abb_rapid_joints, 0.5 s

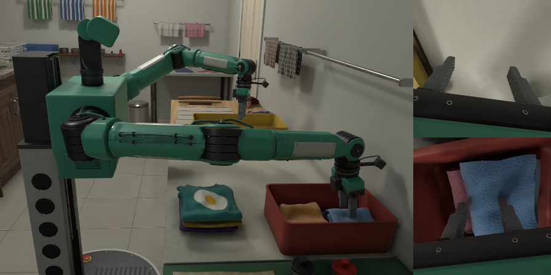R joints 98 25 -110 40 -74 73 13, 847 -339 67, 20 1 -98, 0 -100 -1, 46. L joints 118 42 -112 89 -63 84 22, 630 241 185, -3 -14 -99, -34 -93 14, 80. Torso joints 504. Base. Camera 315 -1192 610, 11 93 -34, 99 -10 3
T_ROB_R: MoveAbsJ [97.6,25.4,-110.4,40.2,-74.4,72.8,13.0], vmax, fine, tool0;
T_ROB_R: g_MoveTo 46.1;
T_ROB_L: MoveAbsJ [118.0,42.3,-112.4,89.2,-62.7,83.7,22.0], vmax, fine, tool0;
T_ROB_L: g_MoveTo 79.6;
Set_torso [504.3];
Set_base [0.0,0.0,0.0];

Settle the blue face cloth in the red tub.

T_ROB_R: MoveAbsJ [97.3,25.5,-110.6,40.6,-74.6,72.4,13.8], vmax, fine, tool0;
T_ROB_R: g_MoveTo 39.1;
